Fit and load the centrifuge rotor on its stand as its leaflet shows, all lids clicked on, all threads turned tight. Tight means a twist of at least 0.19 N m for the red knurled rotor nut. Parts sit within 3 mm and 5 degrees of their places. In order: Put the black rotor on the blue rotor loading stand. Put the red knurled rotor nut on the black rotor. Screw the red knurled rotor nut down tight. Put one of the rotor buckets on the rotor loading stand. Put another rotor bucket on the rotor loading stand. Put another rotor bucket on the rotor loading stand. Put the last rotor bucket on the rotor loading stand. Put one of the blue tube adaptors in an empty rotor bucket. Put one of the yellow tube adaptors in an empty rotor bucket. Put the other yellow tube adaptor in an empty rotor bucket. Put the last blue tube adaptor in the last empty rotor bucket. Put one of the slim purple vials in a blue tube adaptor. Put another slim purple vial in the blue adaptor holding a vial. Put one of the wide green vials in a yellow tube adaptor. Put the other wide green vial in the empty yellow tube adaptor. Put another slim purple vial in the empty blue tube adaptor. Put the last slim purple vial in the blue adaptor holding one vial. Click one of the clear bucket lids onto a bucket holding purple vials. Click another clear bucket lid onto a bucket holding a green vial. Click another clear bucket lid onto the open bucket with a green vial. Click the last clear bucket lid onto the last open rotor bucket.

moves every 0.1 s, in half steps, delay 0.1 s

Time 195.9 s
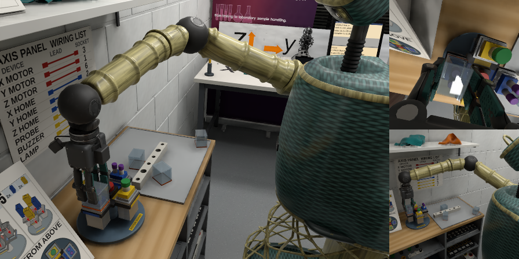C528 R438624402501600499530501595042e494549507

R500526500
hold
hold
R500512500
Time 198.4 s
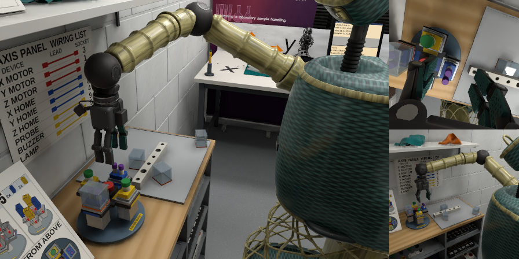C528 R443616438500600499525501597067e501541543

R514534601e522510591
R515536599500496500500e523514587
R515538597500494500500e526516586
R515540597e527518582
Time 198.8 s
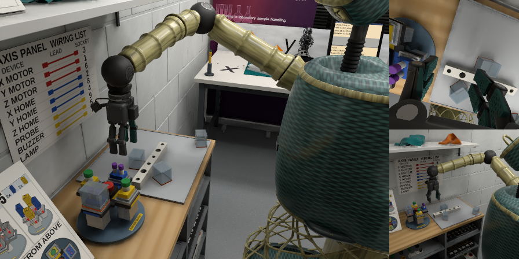C528 R447624460500600499521501598067e506543563

R514540595503496499500e529520579
R513538588e528520570
R510532565501496498500
R507522539
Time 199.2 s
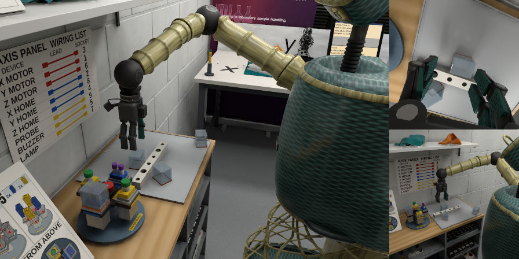C528 R449632477500600499519501598067e511547575

R503510516
hold
hold
R500508500
R500522500
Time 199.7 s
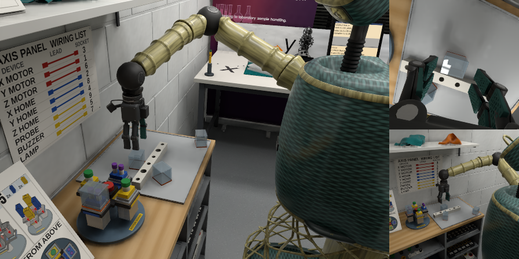C528 R450634481501600499518501598067e513548579

R500542500e491520501
R500554500e487530501
R500552500e487528500
R501542498e490520498
